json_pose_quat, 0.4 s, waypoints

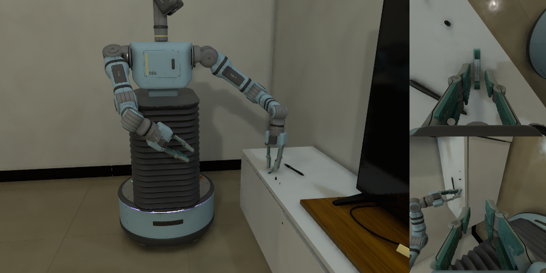R 460 75 583, -22 77 -60, 6 -60 -80, 26. L 302 464 454, 8 -8 -99, -64 -77 1, 25. Camera 1545 0 963, -95 12 -28, 13 99 0
{"right": {"position": [0.460, 0.075, 0.583], "rotation": [0.442, -0.890, -0.077, 0.083], "gripper": 0.026}, "left": {"position": [0.302, 0.464, 0.454], "rotation": [0.023, 0.940, -0.337, 0.049], "gripper": 0.025}}

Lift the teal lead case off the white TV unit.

{"right": {"position": [0.460, 0.075, 0.584], "rotation": [0.443, -0.890, -0.077, 0.083]}, "left": {"position": [0.303, 0.463, 0.443], "rotation": [0.019, 0.940, -0.337, 0.050]}}
